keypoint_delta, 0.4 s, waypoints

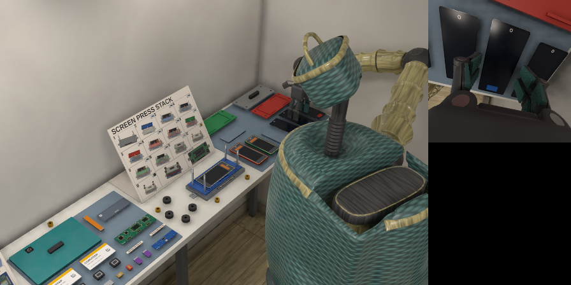R 392 1263 1949, 1 100 -1, 64 0 77, 76. Base. Camera 1306, 1 59 81, 100 -1 0

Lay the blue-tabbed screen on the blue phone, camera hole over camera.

R498522498498501504499501503 B500500500
